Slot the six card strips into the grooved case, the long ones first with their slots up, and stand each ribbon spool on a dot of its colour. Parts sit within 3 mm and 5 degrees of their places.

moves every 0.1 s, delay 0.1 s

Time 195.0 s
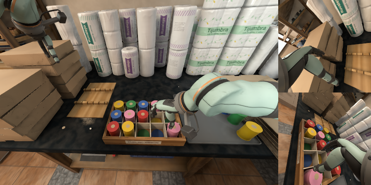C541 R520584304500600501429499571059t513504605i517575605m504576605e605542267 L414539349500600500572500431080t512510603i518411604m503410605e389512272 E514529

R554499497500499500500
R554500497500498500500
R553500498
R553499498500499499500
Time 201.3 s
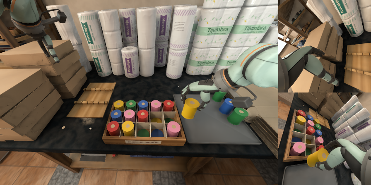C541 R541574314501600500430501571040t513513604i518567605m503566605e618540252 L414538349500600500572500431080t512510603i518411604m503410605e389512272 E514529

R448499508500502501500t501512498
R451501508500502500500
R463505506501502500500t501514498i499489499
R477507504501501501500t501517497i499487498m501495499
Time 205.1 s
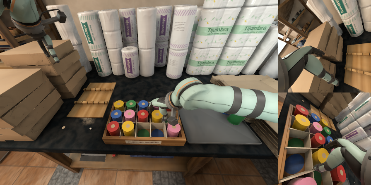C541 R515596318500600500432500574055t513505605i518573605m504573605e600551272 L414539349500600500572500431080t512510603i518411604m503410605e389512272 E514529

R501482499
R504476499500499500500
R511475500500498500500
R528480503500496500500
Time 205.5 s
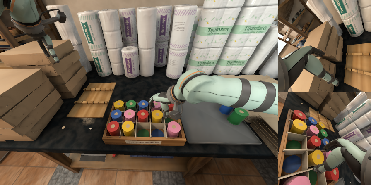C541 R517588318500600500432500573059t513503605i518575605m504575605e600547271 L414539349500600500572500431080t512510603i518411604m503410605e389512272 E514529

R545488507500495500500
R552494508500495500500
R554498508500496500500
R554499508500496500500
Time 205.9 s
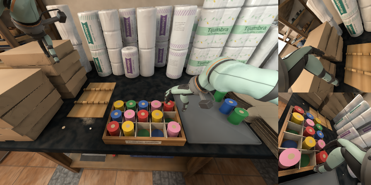C541 R539584322500600500426500567059t513503605i518575605m504575605e613547260 L414538349500600500572500431080t512510603i518411604m503410605e389512272 E514529

R554498508500496500500
R554498508500496499500
R554499509500496499500
R553499509500496500500
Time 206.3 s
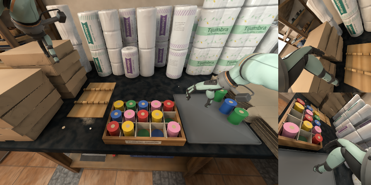C541 R560584326500600500423500563059t513503605i518575605m504575605e619549253 L414538349500600500572500431080t512510603i518411604m503410605e389512272 E514529

R553499508500496500500
R554499508500496499500
R554499508500495499500
R552502508500495499500
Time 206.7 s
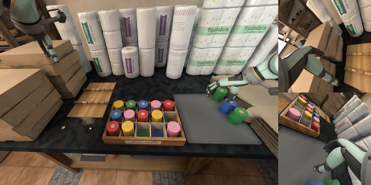C541 R587584331499600500418499557059t513503605i518575605m504575605e621552249 L414538349500600500572500431080t512510603i518411604m503410605e389512272 E514529

R547506508501496499500
R534511505
R518514502500499499500
R507508501
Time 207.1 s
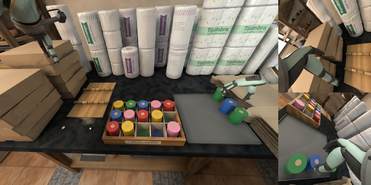C541 R603589334499600500415499553059t513503605i518575605m504575605e620555251 L414538349500600500572500431080t512510603i518411604m503410605e389512272 E514529

R501501500
hold
hold
hold
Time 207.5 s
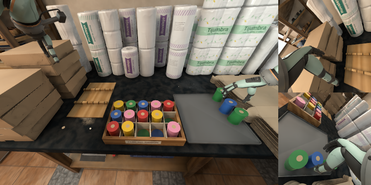C541 R603590334500600500415500553059t513503605i518575605m504575605e620555251 L414538349500600500572500431080t512510603i518411604m503410605e389512272 E514529

hold
hold
R498498498
hold
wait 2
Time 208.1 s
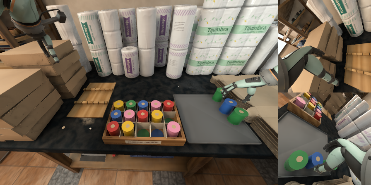C541 R603590334500600500415500553059t513503605i518575605m504575605e620555251 L414538349500600500572500431080t512510603i518411604m503410605e389512272 E514529

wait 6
R500507499e498501502
R500515499t500503500i500498500m500497500
R500517499t500505500m500498500
R500516499t501518499i500489500m500494500
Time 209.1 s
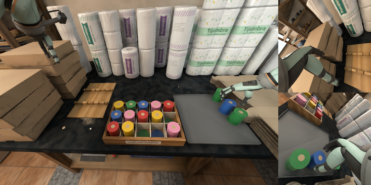C541 R603596334500600500415500553055t513505605i518574605m504573605e620557251 L414539349500600500572500431080t512510603i518411604m503410605e389512272 E514529

R501509499t500501500i500499500m500499500
Rt501514498i500490499m500494499
Rt499493500i500502500m500501500
Rt500498500i500501500m500498500
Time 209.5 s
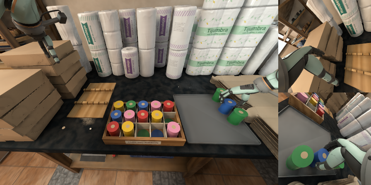C541 R603598334500600500415500553043t513513604i518569605m504570605e620558251 L414539349500600500572500431080t512510603i518411604m503410605e389512272 E514529

Rt500507499i500495499m500498500
Rt502525495i499483498m500492499
Rt503538487i499474494m500487497
R499497499t504538486i499473494m500486497
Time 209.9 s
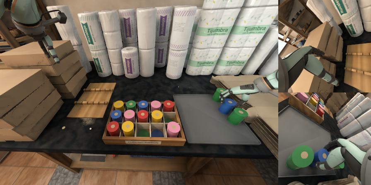C541 R603598334500600500415500553040t513515604i518567605m503568605e620558251 L414539349500600500572500431080t512510603i518411604m503410605e389512272 E514529

R499489499t503536487i499474494
R499478498t503530490i500478495m501488497
R495465497500501500500t502524494i500483497m501492499
R489457495500502500500t501517496i500488498m501494499
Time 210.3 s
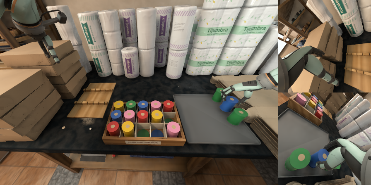C541 R603592334500600500416500554039t513515604i518567605m503568605e620556251 L414539349500600500572500431080t512510603i518411604m503410605e389512272 E514529

R478458491500502500500t501512498i499491499m500496500
R467465488500502500500t501509498i499493499m500497499
R459478485500502500500t501507499i499495499
R454489483500502500500t500506500i500496500m500498500e503491494
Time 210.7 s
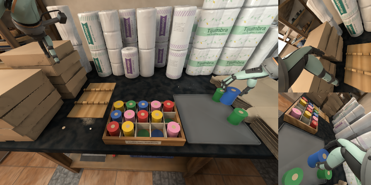C541 R589575329501600500418500557041t513513604i518567605m504568605e622548248 L414539349500600500572500431080t512510603i518411604m503410605e389512272 E514529

R452495482500502501500t500510499i500494500m500497500
R451498482499502501500t501517497i500490499m500495499
R451498483t502525494i499484497m500492498
R451499483500501501500t502523494
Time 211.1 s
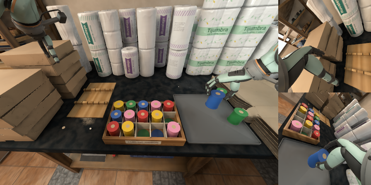C541 R567574322501600500419501559040t513514604i518567606m503568605e622544247 L414539349500600500572500431080t512510603i518411604m503410605e389512272 E514529

R451499482500502501500t502521495i499486497
R451498482t502519496i500487498
R452499482500501500500t501517497i500489498m501494499
R452499482500502500500t501515497i500490498m501495499
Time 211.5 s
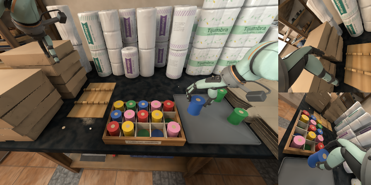C541 R548574315501600500421501561040t513514604i518567605m503568605e619543251 L414539349500600500572500431080t512510603i518411604m503410605e389512272 E514529

R452498482500502501500t501513498i499492499m500496500
R452498483t501511498i499493499
R453500483500501501500
R457502484500502500500t501513498i500491499
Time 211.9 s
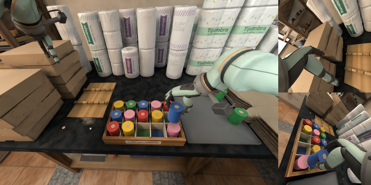C541 R527574308500600500422500563041t513514604i518567605m503568605e612540260 L414539349500600500572500431080t512510603i518411604m503410605e389512272 E514529

R468504488t501515498i500490499m501494499
R480506491t501518497i499488499
R492504495
Rt501517497i499489499
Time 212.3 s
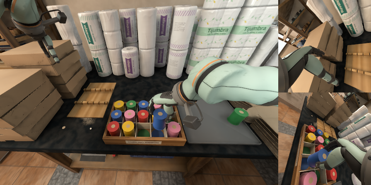C541 R514577304501600500423501564040t513514605i518567606m504568605e603538268 L414539349500600500572500431080t512510603i518411604m503410605e389512272 E514529

Rt501515497i500490498
Rt500514498m500495499
Rt500513498i500491499
Ri499492499
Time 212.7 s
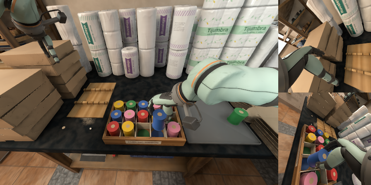C541 R514577304501600500423500564041t513514605i518567605m504568605e603538268 L414539349500600500572500431080t512510603i518411604m503410605e389512272 E514529

Rt501513498
Rt501514498
hold
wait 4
R501507497501500500500
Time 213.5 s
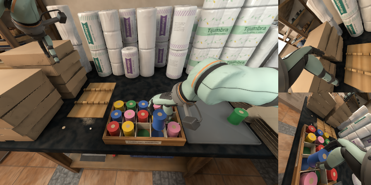C541 R514577304501600500423500564041t513514605i518567605m503568605e603538268 L414539349500600500572500431080t512510603i518411604m503410605e389512272 E514529

R501516496
R501524497501500500500
R500530498
R500527499
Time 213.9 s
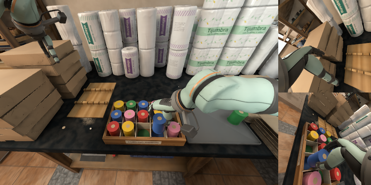C541 R514586303501600501423500564041t513514605i518567605m503568605e604545269 L414539349500600500572500431080t512510603i518411604m503410605e389512272 E514529

R501519499
R501513498
R501510498t501511498i500493499m500496499
R501505499t500504500i500498500m500499500
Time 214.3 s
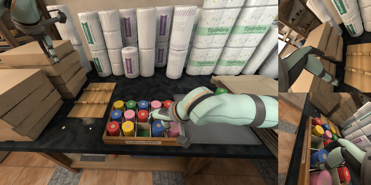C541 R514595303501600501423500564041t513514605i518567605m503568605e604549269 L414539349500600500572500431080t512510603i518411604m503410605e389512272 E514529

Rt500499500i500501500m500501500
Rt500499500i500501500
Rt500498500i500502500m500502500
Rt500498500i500502500m500503500
Rt500493500i500505500m500505500
Rt500495500i500504500m500503500
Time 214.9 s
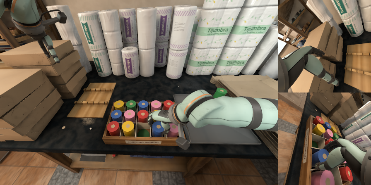C541 R514596303501600501423500564047t513511605i518570605m503571605e604551269 L414539349500600500572500431080t512510603i518411604m503410605e389512272 E514529

Ri500502500m500501500
hold
R500497499t500497500i500503500m500503500
R500490499
